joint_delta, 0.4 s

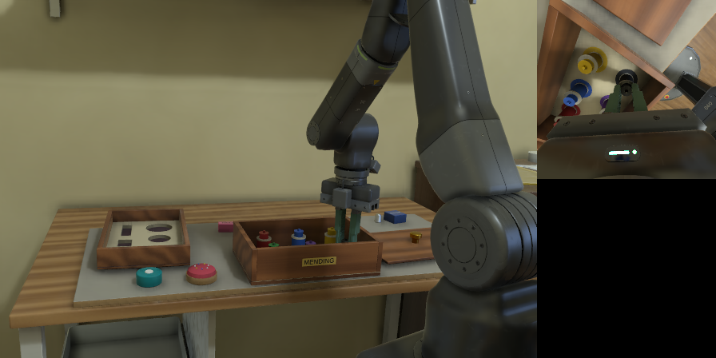R joints 4 33 106 0 41 64, 444 -91 74, 0 0 -100, -92 -38 0, 19. Torso joints 453. Base. Camera -307 580 421, 82 -52 -22, -53 -85 4

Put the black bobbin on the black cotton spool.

R499500500500500501514 B500500500
